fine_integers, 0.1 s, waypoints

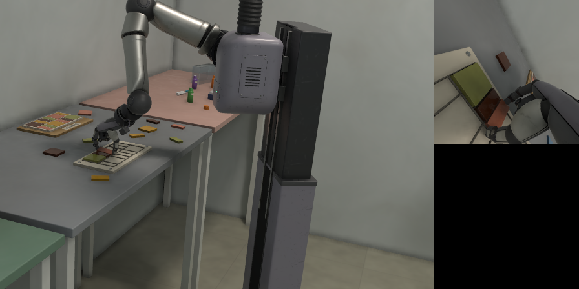R 421 -123 26, -1 -20 -98, 87 -48 9, 28, tips 12 11 104, 12 67 105, 5 37 53, -8 36 47. Base. Camera 471 1589 605, -21 -93 -30, -98 19 9
42149,-12297,2594,25637,14964,-1721,2809,1205,1135,10449,1221,6668,10531,520,3741,5271,-824,3582,4656,0,0,0

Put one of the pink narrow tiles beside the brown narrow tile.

42120,-12304,2504,25643,14970,-1720,1390,1329,2448,10296,1404,5322,10326,521,3744,5261,-820,3539,4690,-12,-8,-4
